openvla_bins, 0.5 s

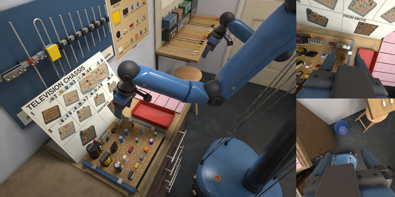R 371 -288 1133, -18 57 80, 64 -55 53, 94. L -107 48 776, -19 62 76, 47 -62 62, 61. Base. Camera 707, -4 -72 -69

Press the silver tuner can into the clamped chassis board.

128 128 128 128 128 128 255 206 117 114 128 128 128 165 128 128 128
